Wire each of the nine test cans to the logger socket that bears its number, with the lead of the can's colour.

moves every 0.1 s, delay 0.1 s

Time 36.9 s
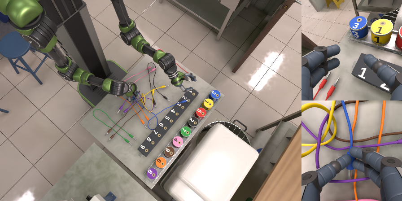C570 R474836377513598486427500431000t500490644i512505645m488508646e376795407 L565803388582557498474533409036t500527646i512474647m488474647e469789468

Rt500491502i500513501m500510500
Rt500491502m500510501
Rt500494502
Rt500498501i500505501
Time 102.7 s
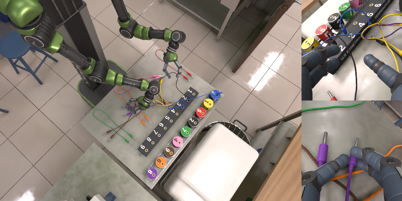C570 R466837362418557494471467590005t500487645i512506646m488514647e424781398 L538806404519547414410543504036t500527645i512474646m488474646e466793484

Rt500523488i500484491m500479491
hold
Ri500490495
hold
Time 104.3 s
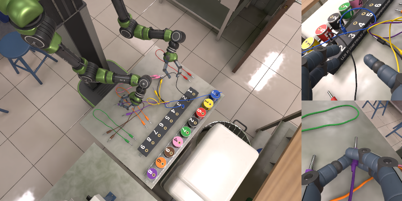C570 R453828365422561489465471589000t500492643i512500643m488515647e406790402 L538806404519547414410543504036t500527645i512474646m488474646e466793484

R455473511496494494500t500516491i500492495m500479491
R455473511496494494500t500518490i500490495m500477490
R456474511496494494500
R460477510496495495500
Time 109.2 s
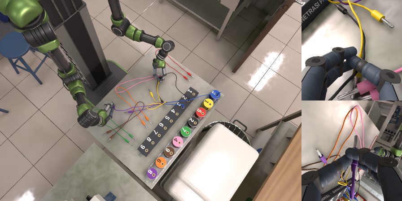C570 R444808352541554574490423563000t500492643i512500643m488514648e383793395 L518835409508558419407534514000t500500641i512499645m488498645e452794489

R521457506526506480500t500509497i500497499m500485494
R522455509526503481500t500508497i500498499m500486494
R523454513526499483500t500510495i500496498m500484493
R523454516526497485500t500512494i500494497m500482492
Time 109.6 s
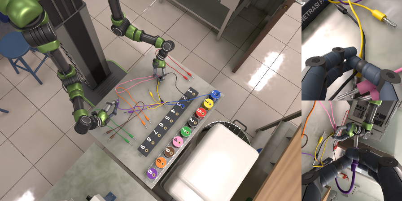C570 R452794354557519580474411539000t500492643i512499643m488514648e383793391 L518835409508558419407534514000t500500642i512499645m488499645e452794489

R524454519527495487500t500514492i500493496m500480491
R524455521528494489500t500516492i500491496m500478490
R526456523528492491500t500518490i500490495m500476489
R528458525527490493500
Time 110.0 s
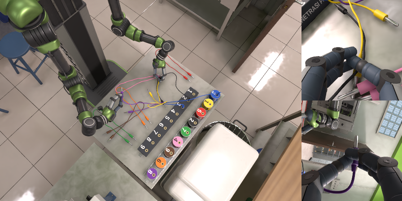C570 R461777359553484583459409509000t500493643i512498643m488514648e386792389 L518835409508558419407534514000t500500642i512499645m488499645e452794489

R530459527527489496500
R532460529526488498500
R533462530526488500500
R535464531525488502500
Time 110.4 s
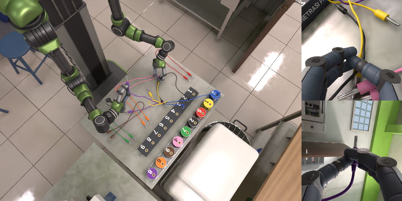C570 R471762368541454579454415475000t500493643i512498643m488514648e390791388 L518835409508558419407534514000t500500642i512499645m488499645e452794489

R537466532524487505500
R539468533524487508500
R541470534523487511500
R543472534522487513500
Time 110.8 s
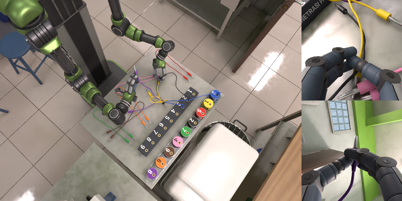C570 R483750378532434568464425445000t500493643i512498643m488514648e397790388 L518835409508558419407534514000t500500642i512499645m488499645e452794489

R544475533520488515500
R545477533518488517500
R546478533516489518500
R544476534513490518500
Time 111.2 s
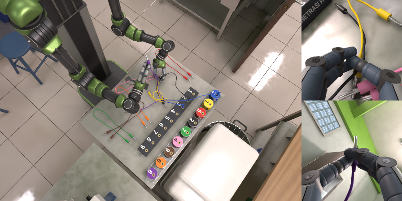C570 R499741389535424555485438423000t500494643i512498643m488514648e405788389 L518835409508558419407534514000t500500642i512499645m488499645e452794489

R538470534511490517500
R528461532509489514500
R515452528507489511500t500515492i500492495m500477489
R504445523505489507500t500509496i500497498m500482492
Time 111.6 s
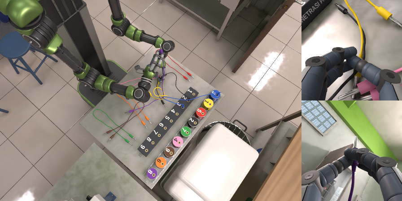C570 R513731400543424549507449414000t500494643i512498643m488514648e413785391 L518835409508558419407533514000t500500642i512499645m488499645e452794489

R498441520503489505500t500506498i500499500m500485494
R495442518502490503500t500508497i500498499m500483493
R494447516501491502500t500512495i500495498m500481492
R494455514500493502500t500514493i500493496m500479491
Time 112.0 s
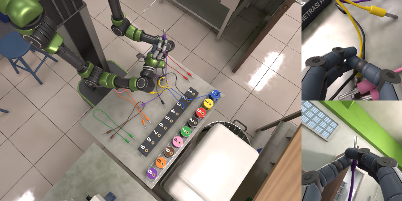C570 R515713407542425551522454414000t500492643i512499643m488514648e421782391 L518835409508558419407533514000t500500642i512499645m488499645e452794489

R495467511500495501500t500517491i500491495m500478489
R496477507t500518490i500490494m500476488
R497487503500498500500
hold
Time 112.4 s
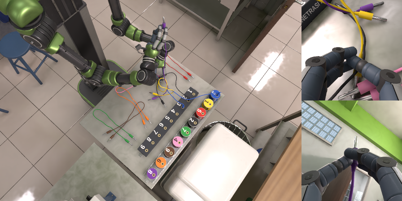C570 R514701411541426553528455415000t500493643i512498643m488514648e426778390 L518835409508558419407533514000t500500642i512499645m488499645e452794489

hold
R498500500
hold
hold
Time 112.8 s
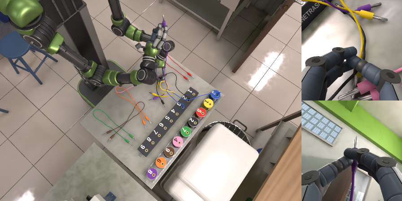C570 R513699411540426554529455416000t500493643i512497642m488514647e427778390 L518835409508558419407533514000t500500642i512499645m488499645e452794489

hold
hold
R498499500 L499500499
hold
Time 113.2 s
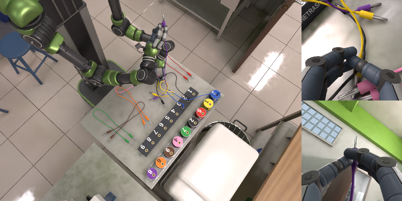C570 R513699411540426554529455416000t500493643i512497642m488514647e427778390 L518835409508558419407533514000t500500642i512499645m488499645e452794489

hold
hold
R500498498501501500500
R502496494502501500500
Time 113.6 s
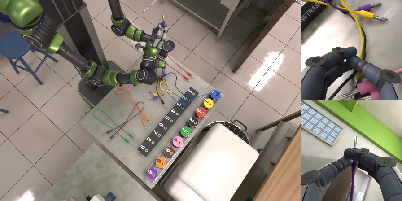C570 R513699411540426554529455416000t500493643i512497642m488514647e427778390 L518836409508558419407533514000t500500642i512499645m488499645e452794489

R505492487504503501500
R509487480506504502500
R514483473508505502500
R518480467510506503500
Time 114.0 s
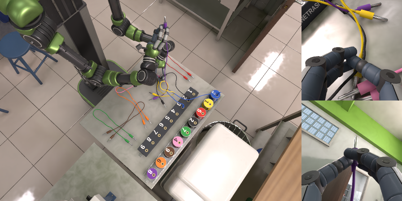C570 R515697408542424550527458413000t500493643i512497642m488514647e427777389 L518836409508558419407533514000t500500642i512499645m488499645e452794489

R521479462510506504500t500515492i500493496m500477489
R522478460511507504500t500510496i500497499m500482492
R522476460510507504500
R522474461510507504500t500512494i500495497m500480491
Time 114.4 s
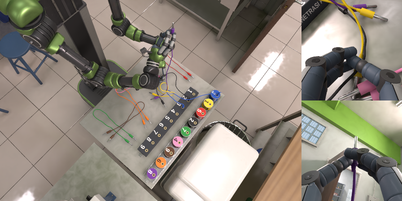C570 R522690395548421538523469408000t500493643i512498643m488514647e431774385 L518835409508558419407533514000t500500642i512499645m488499645e452794489

R522470464509507504500t500515492i500493496m500478490
R521466467509506504500t500518491i500491495m500476489
R518460473508505502500t500518490i500490494m500475488
R514455478506504501500
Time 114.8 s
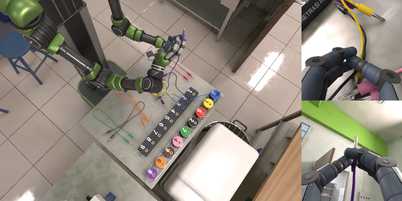C570 R531680382554420525516481403000t500493643i512498643m488514648e436768381 L518836409508558419407533514000t500500642i512499645m488499645e452794489

R510451485505503499500
R506450490
R503455495503502498500
R501462498502501498500
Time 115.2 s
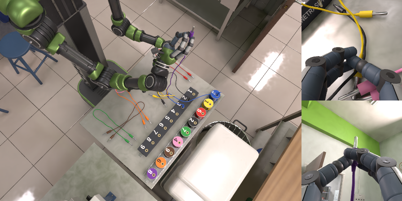C570 R535665375555418518513487402000t500493643i512497642m488514647e443759377 L518836409508558419407533514000t500500642i512499645m488499645e452794489

R499472500501501498500
R498481501
R498489501500500499500
hold
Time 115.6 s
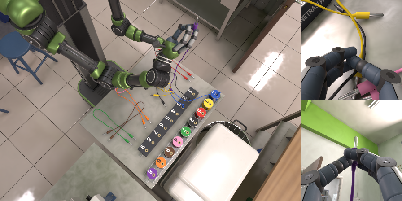C570 R536654375554417516511488401000t500493643i512497642m488514647e447753376 L518836409508558419407533514000t500500642i512499645m488499645e452794489

R498498500
hold
hold
R498499500
